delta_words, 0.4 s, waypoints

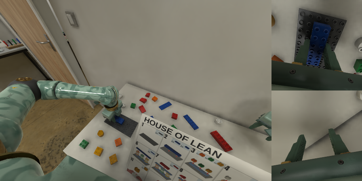R 601 451 162, 22 97 12, -50 0 87, 52. L -121 510 269, 1 100 0, 48 0 88, 31. Base. Camera 1301, 0 71 70, 100 0 0

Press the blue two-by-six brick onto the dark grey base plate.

R right 1 down 1 ccw 1 L down 12 near 1 tipaway 1 close 31 B500500500
